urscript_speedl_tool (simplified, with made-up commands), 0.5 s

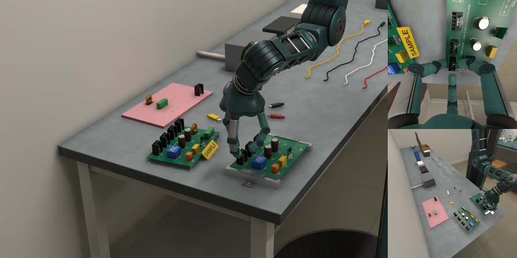R 83 700 1231, -1 100 -2, 54 -1 -84, 30, tips 0 -23 153, 20 12 152, -21 12 153. Base. Camera 763, -2 47 88, 100 4 0

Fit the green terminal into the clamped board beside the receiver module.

speedl(in_tool([-0.034, -0.187, -0.070, 0.07, -0.62, 0.04]), a=5)
rq_move(202)
set_thumb([0.000, 0.000, 0.000])
set_index([0.000, 0.000, 0.000])
set_middle([0.000, 0.000, 0.000])
set_base([0.000, 0.000, 0.000])
